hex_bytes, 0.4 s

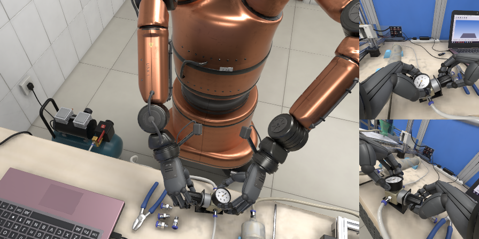R 31 718 330, 44 89 -11, -4 -11 -99, 20, tips 15 25 103, 18 59 105, 3 57 105, -10 52 103. L 104 703 323, -75 66 2, 0 -3 100, 35, tips 13 -18 104, 17 -64 105, 3 -65 105, -10 -60 102. Camera 766, 0 78 62, 100 0 0

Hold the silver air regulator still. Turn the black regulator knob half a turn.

80D7F67FF5967FF59DEEF7F2804803800800800800800800800800800800800800800800800C05800800800800800800800800800800800800
